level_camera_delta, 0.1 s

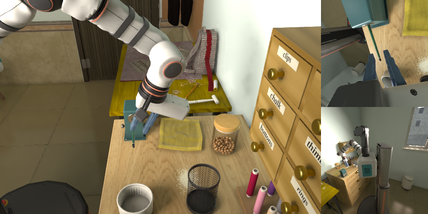R -72 425 548, -41 91 8, 91 40 9, 24. Camera 533, -1 56 83, 100 2 0

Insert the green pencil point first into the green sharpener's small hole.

R511474486500500500500
